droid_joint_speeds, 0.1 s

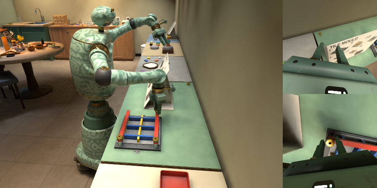R joints 65 85 -66 108 -125 97 -20, 405 -468 64, 0 0 -100, 22 -97 0, 35. L joints 121 35 -89 103 -110 75 10, 556 49 333, 47 -43 -77, -67 -74 0, 40. Torso joints 282. Base. Camera 220 -1408 652, 9 89 -45, 99 -11 -2

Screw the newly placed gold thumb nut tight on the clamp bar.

[-0.01, 0.05, -0.01, 0.10, -0.07, -0.04, -0.79, 0.68, 0.00, 0.00, 0.00, 0.01, 0.00, 0.00, 0.00, 0.63, 0.000, 0.000, 0.000, 0.00]
